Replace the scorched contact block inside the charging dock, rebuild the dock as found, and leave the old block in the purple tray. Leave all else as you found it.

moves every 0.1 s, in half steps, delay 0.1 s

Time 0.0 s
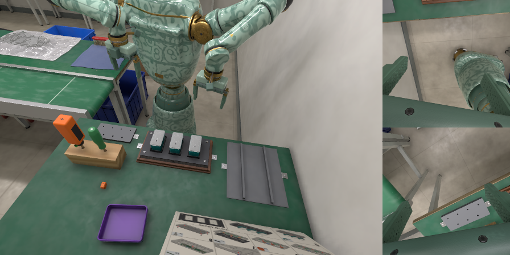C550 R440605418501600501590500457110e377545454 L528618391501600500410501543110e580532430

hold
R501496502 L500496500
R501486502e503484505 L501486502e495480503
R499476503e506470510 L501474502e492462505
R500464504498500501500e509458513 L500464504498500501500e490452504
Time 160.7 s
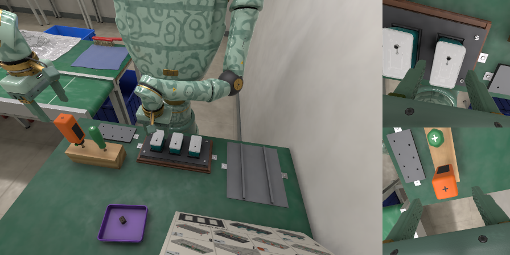C550 R410588342500600500487500401075e360513390 L479628352500600500401500515060e543587382

L500456500e503480472
L500474500e506480472
L500488500
hold
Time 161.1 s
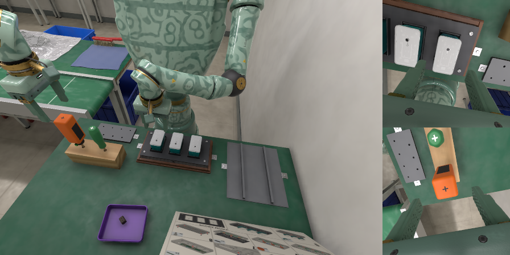C550 R410589342500600500487500401075e360513390 L479618352500600499401500515060e544583377

hold
hold
hold
hold
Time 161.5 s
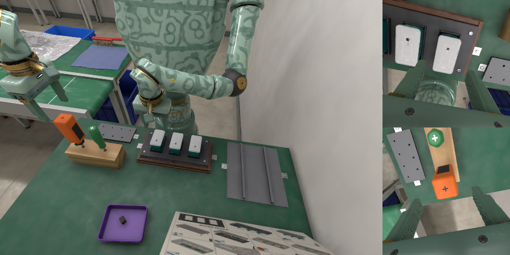C550 R410588342500600500487500401075e360513390 L479618352500600500401500515060e544583376

hold
hold
hold
hold
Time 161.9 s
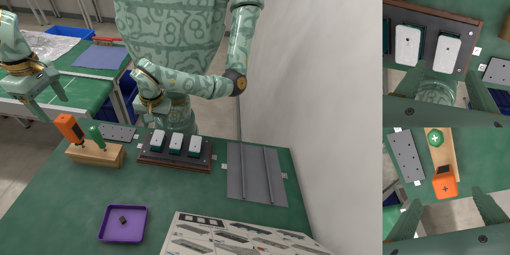C550 R410588342500600500487500401075e360513390 L479618352500600500401500515060e544583376

done
